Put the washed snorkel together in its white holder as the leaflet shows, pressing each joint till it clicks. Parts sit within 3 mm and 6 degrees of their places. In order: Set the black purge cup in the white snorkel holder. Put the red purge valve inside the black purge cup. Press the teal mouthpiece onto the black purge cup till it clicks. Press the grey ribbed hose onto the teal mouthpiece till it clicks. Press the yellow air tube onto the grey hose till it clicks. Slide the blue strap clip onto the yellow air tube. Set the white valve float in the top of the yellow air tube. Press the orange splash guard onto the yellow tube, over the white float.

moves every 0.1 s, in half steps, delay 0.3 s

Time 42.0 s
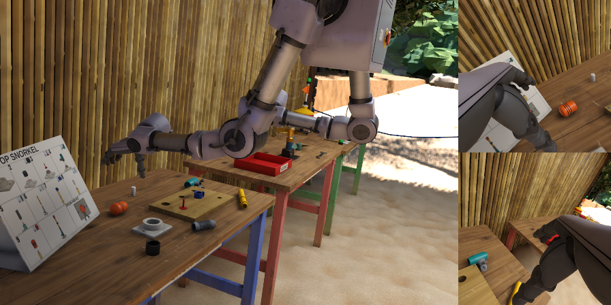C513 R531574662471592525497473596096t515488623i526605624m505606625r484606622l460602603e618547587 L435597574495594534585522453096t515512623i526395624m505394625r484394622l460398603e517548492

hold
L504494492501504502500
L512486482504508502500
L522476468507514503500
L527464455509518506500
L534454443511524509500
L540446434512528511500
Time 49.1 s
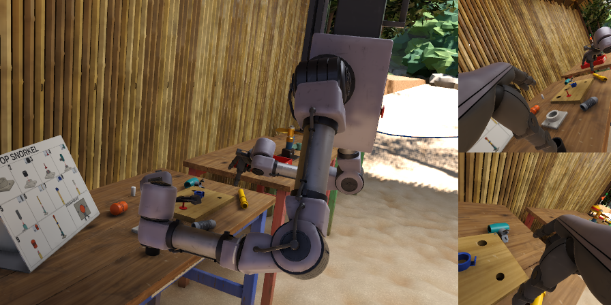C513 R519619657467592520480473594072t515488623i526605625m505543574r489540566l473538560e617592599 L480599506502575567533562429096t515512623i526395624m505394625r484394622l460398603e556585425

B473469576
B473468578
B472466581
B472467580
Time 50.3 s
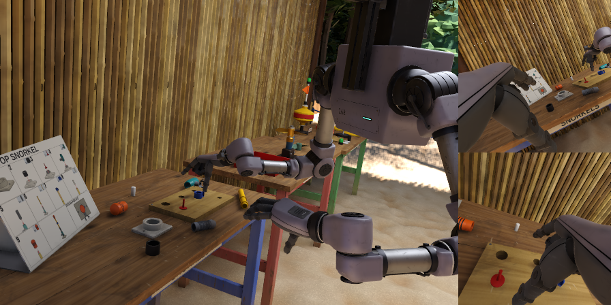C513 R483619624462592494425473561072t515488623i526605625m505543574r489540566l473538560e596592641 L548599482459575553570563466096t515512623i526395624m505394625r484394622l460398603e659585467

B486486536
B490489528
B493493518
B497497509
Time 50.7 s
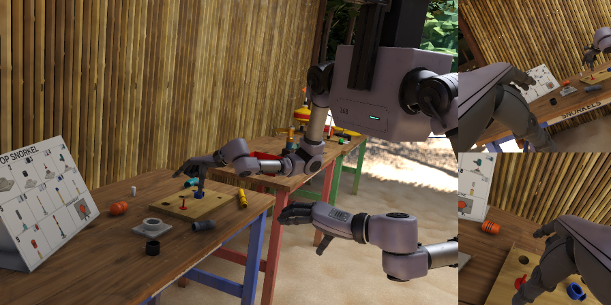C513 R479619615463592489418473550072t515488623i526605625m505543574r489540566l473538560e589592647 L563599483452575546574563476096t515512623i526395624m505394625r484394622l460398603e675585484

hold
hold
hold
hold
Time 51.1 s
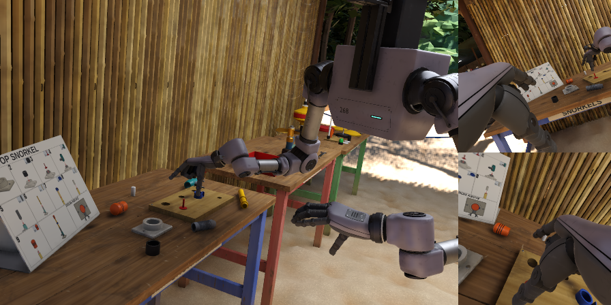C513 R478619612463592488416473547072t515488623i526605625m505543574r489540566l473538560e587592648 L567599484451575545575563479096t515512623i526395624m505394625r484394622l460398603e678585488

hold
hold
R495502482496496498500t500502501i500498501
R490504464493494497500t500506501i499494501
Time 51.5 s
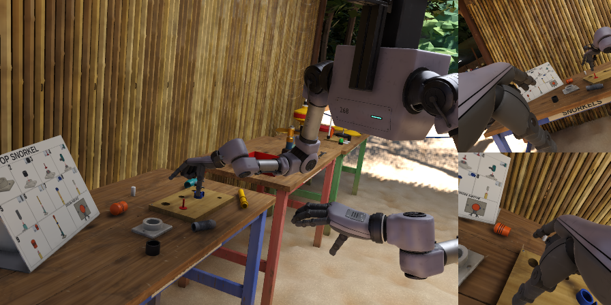C513 R478619612463592487416473547072t515488623i526605625m505543574r489540566l473538560e587592648 L567599484451575545575562479096t515512623i526395624m505394625r484394622l460398603e678585488

R483508444488490496500t500509501i499491501
R478510428483486492500t500511501i499491500
R474508416480482492500t500511501i499491500
R472510405479478490500i499490500
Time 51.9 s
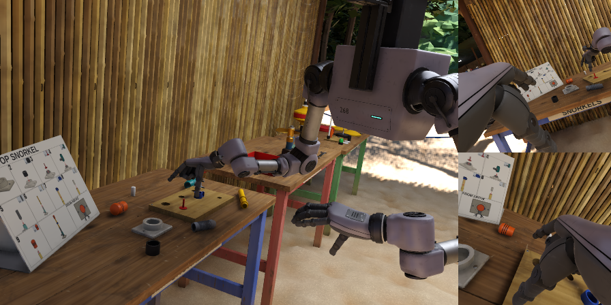C513 R477620606465592483414476545066t515491624i525600626m505543574r489540566l473538560e585594642 L567599484451575545575562479096t515512623i526395624m505394625r484394622l460398603e678585488

R474512402476478490500i500495500
R475514403475478488500t500501498i500496500
R475516403475476488500t500505499i500496500
R476516400476476490500t500503500i500494500
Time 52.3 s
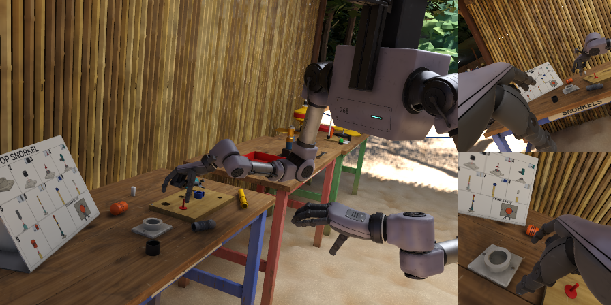C513 R471623587475590465407488535046t515504626i524587626m505543574r489540566l473538560e578597628 L567599484451575545575562479096t515512623i526395624m505394625r484394622l460398603e678585488

R478516404476478490500t501524498i498474496m500500498r500500498l500500498
R480518407479478490500t500501500i500499500m500500501r500499500l500499500
R486520423483484492500t500497500m500500501r500500501
R491522441488490496500i501513501r500500501l500500501
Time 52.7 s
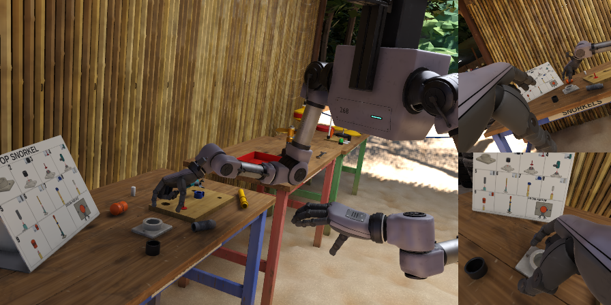C513 R466626561493582444401503517031t515513625i523575625m505543574r489540566l473538559e569597616 L567599484451575545575562479096t515512623i526395624m505394625r484394622l460398603e678585488

R497524461493494497500
R500522476
R499512488500500500500
R501504497
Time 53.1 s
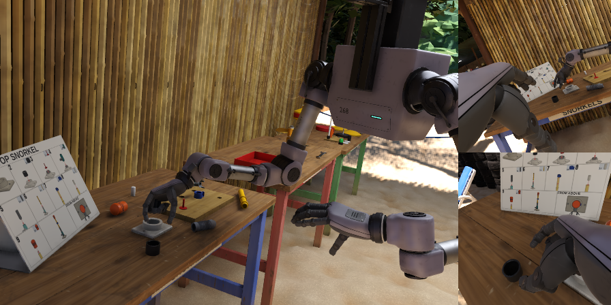C513 R464631547501577436401508507038t515510625i524582626m505543574r489540566l473537560e564595608 L567599484451575545575562479096t515512623i526395624m505394625r484394622l460398603e678585488

hold
hold
R500516490
R499530481
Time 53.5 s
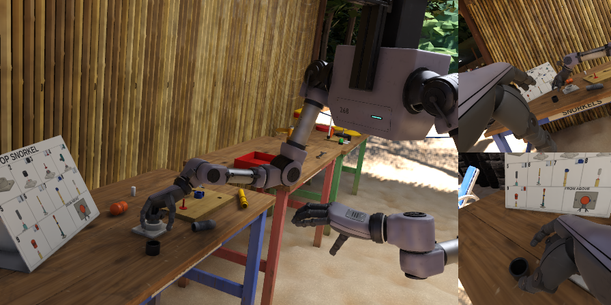C513 R464632545501577436401508507038t515510625i524583626m505543574r489540566l473538560e564595606 L567599484451575545575562479096t515512623i526395624m505394625r484394622l460398603e678585488

R500532476
R500528476
R501524480
R501518484
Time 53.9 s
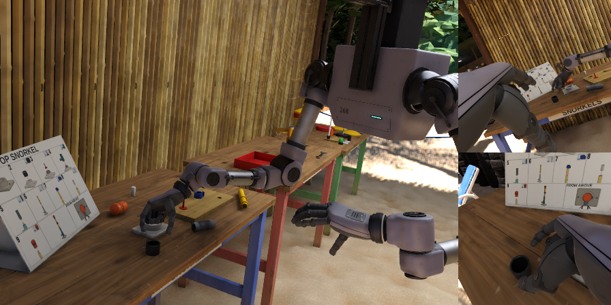C513 R464637542502576436401508507038t515510625i524583626m505543574r489540566l473538560e564595603 L567599484451575545575562479096t515512623i526395624m505394625r484394622l460398603e678585488

R500514490
R498508494
hold
hold
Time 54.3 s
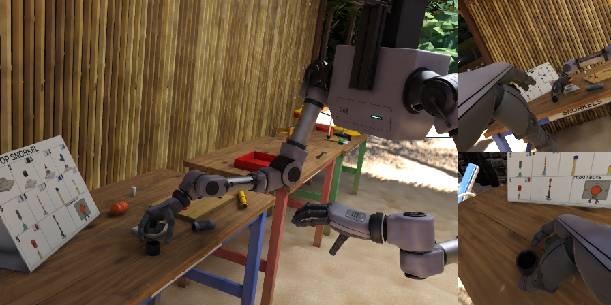C513 R464642538501576436401508507038t515510625i524583626m505543574r489540566l473538560e563594600 L567599484451575545575562479096t515512623i526395624m505394625r484394622l460398603e678585488

hold
Rt500502500i500498500
Rt500505500i500495500
hold
Ri500495500
Rt500503500i500495500
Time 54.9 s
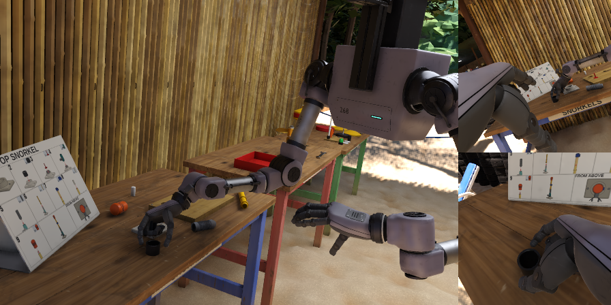C513 R464642538501577436401508507035t515512625i524580626m505543574r489540566l473538560e563594599 L567599484451575545575562479096t515512623i526395624m505394625r484394622l460398603e678585488

Ri500495500
Rt500504500i500495500
Rt500504500i500495500
Rt500505500i500495500
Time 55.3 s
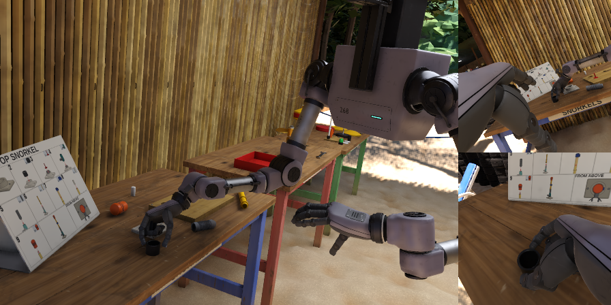C513 R464642538501577436401508507028t515516625i523574626m505543574r489540566l473538560e563594599 L567599484451575545575562479096t515512623i526395624m505394625r484394622l460398603e678585488

Rt500504499i500497499
Rt500510498i499491498m500500498r500500498l500500498
Rt501516497i499485496m500500497r500500497
Rt502517497i499484496m500500497r500500497l500500497
Rt502518496i498483495m500500497r500500497
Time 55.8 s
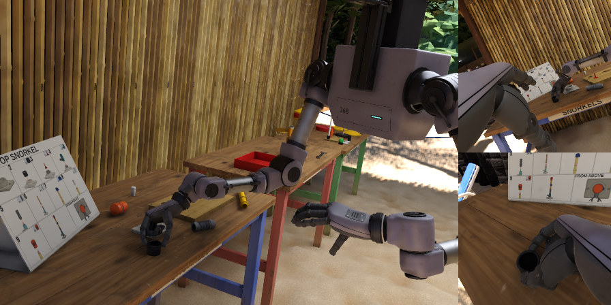C513 R464642538501577436401508507023t515519624i523571625m505543574r489540566l473538559e563594599 L567599484451575545575562479096t515512623i526395624m505394625r484394622l460398603e678585488

Rm500500497r500500497l500500498
Rm500500497r500500497l500500498
Rm500500497r500500497l500500498
R500498500
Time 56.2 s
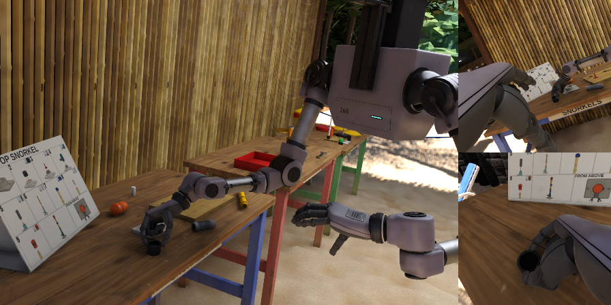C513 R464642538501577436401508507022t514520624i523570625m505544569r489540561l473538556e563594599 L567599484451575545575562479096t515512623i526395624m505394625r484394622l460398603e678585488

R500488500t503517496m500500497r500501497l500501498
R499474503
R497462514501502502500i499482495m500500497l500501498
R495456532502504503500t504517497m500501498r500501499l500501498
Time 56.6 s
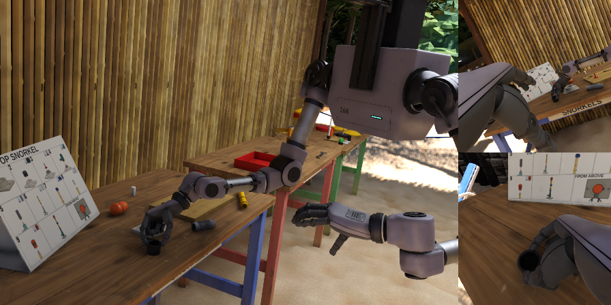C513 R464641538501577436401508507022t514520624i523570625m505544566r489540558l473538554e563594599 L567599484451575545575562479096t515512623i526395624m505394625r484394622l460398603e678585488

R493460558502510503500
R490466582502514503500
R487470594499520503500
R483474596496526501500
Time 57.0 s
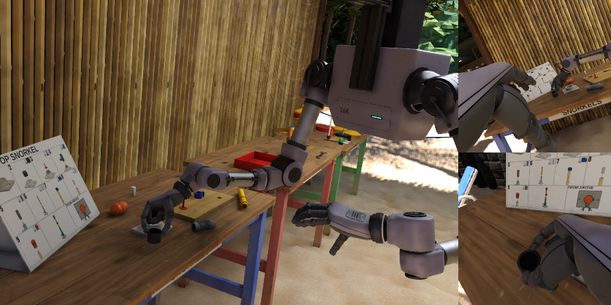C513 R463631548496578437401505513022t515520624i522569625m505544563r488542556l472539551e565595605 L567599483451575545575562479096t515512623i526395624m505394625r484394622l460398603e678585488

R483480592495524496500
R482484587495518496500
R484498569498510497500
R488516547499504496500
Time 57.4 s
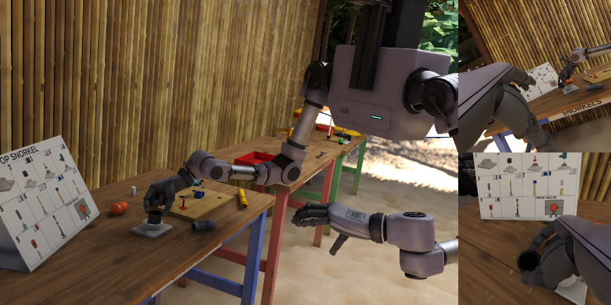C513 R460626566487576437404506528023t515520624i522569625m505545563r488542556l472539551e566596621 L567599483451575545575562479096t515512623i526395624m505394625r484394622l460398603e678585488

R495524521501502497500
R500526507
R502516499
R500506500
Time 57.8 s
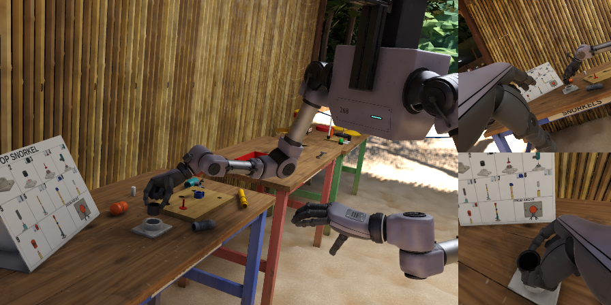C513 R457629577485576437406509533023t515520624i522569625m505545563r488542556l472539551e564594630 L567599484451575545575563479096t515512623i526395624m505394625r484394622l460398603e678585488

hold
hold
R501506502
R501514502
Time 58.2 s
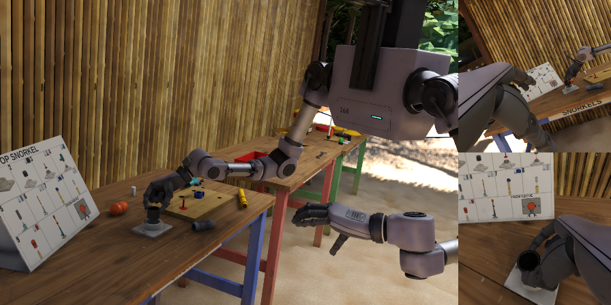C513 R457630577485576437406509533023t515520624i522569625m505545563r488542556l472539551e564594630 L567599484451575545575562479096t515512623i526395624m505394625r484394622l460398603e678585488

R501516502
R498512501
R498512501
R500514500
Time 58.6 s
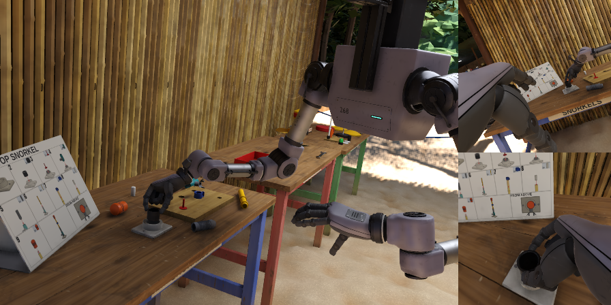C513 R457633578485576437406509533023t515520624i522569625m505545563r488542556l472539551e564595630 L567599484451575545575562479096t515512623i526395624m505394625r484394622l460398603e678585488

R500518500
R500520500
R500518500
R500518500
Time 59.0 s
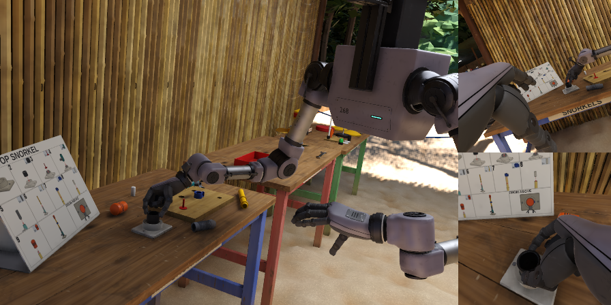C513 R457637578485576437406509533023t515520624i522569625m505545563r488542556l472539551e564595629 L567599484451575545575562479096t515512623i526395624m505394625r484394622l460398603e678585488

hold
R500504500
hold
hold
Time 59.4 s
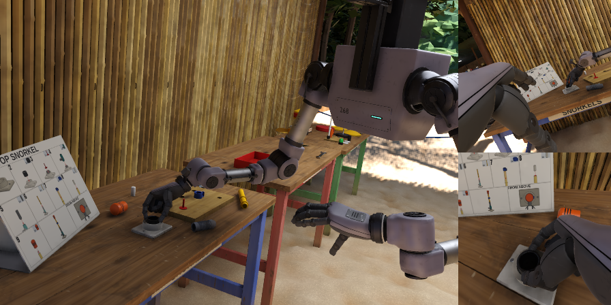C513 R457639578485576437406509533023t515519624i522569625m505545563r488542556l472539551e565595628 L567599484451575545575562479096t515512623i526395624m505394625r484394622l460398603e678585488

R502502499t501510498i499492498r500501500
Rt499500500i500499500r500500501
Rt500499500i500501500r500499500
R500500500t500499500
Rt500499500i500501500r500500499
Rt500499500
R502496503t500495500i500505500m500500501r500500501
R503490508t500493500i501510500m500499505r500499505l500499504
R503484515m500499507r500499505
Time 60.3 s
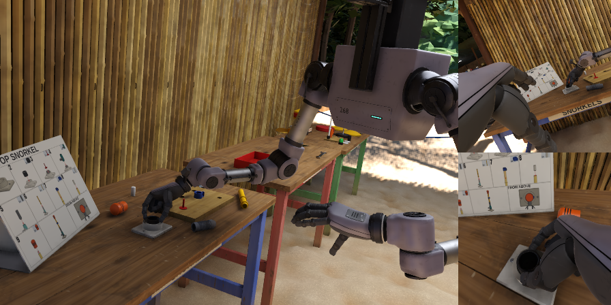C513 R457639578485576437406509533026t516517624i523572626m505545563r488542556l472539551e565595628 L567599484451575545575562479096t515512623i526395624m505394625r484394622l460398603e678585488

R502480518t499498500m500499507r500499506l500499505
R504480517i500501500m500500505r500499505l500499505
R505480514m500500504r500500504
hold
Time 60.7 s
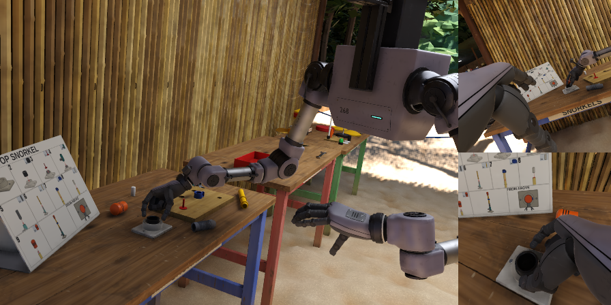C513 R457637580485576437406509533037t515511624i524581626m505543569r489541561l473538555e565594632 L567599484451575545575562479096t515512623i526395624m505394625r484394622l460398603e678585488

R499498503r500500501
Rr500500501
hold
R502498503t500501500i500498500
